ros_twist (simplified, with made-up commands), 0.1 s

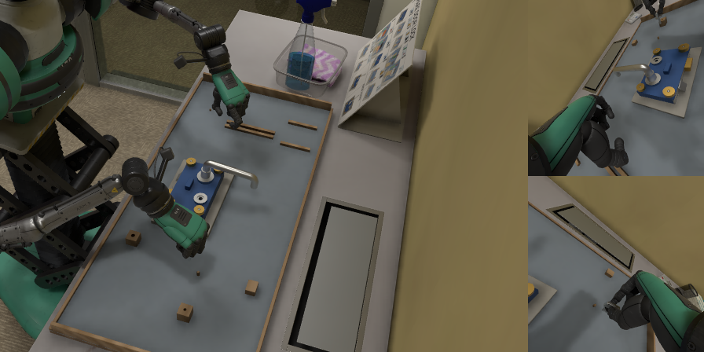R 500 -227 866, -1 0 -100, 100 -3 -1, 0, tips 15 36 124, 16 53 126, 6 44 65, -10 41 58, -21 41 53. L 440 191 861, -1 0 -100, -82 58 1, 24, tips 16 -20 107, 17 -74 107, 6 -44 74, -10 -40 66, -22 -39 59. Base. Camera 766 -883 1838, -13 68 -72, 96 27 8

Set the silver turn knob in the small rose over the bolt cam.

right_twist: {linear: {x: -0.058, y: 0.240, z: 0.020}, angular: {x: -0.02, y: 0.07, z: 0.07}}
right_gripper: {position: 0.000}
right_thumb: {thumb_x: 0.008, thumb_y: 0.009, thumb_z: -0.004}
right_index: {index_x: 0.000, index_y: 0.000, index_z: 0.000}
right_middle: {middle_x: 0.000, middle_y: 0.006, middle_z: -0.014}
right_ring: {ring_x: -0.005, ring_y: 0.008, ring_z: -0.011}
right_little: {little_x: -0.001, little_y: 0.003, little_z: -0.010}
left_twist: {linear: {x: 0.000, y: 0.000, z: 0.000}, angular: {x: 0.00, y: 0.00, z: 0.00}}
left_gripper: {position: 0.025}
left_thumb: {thumb_x: 0.000, thumb_y: 0.000, thumb_z: 0.000}
left_index: {index_x: 0.000, index_y: 0.000, index_z: 0.000}
left_middle: {middle_x: 0.000, middle_y: 0.000, middle_z: 0.000}
left_ring: {ring_x: 0.000, ring_y: 0.000, ring_z: 0.000}
left_little: {little_x: 0.000, little_y: 0.000, little_z: 0.000}
cmd_vel: {linear: {x: 0.000, y: 0.000}, angular: {z: 0.00}}
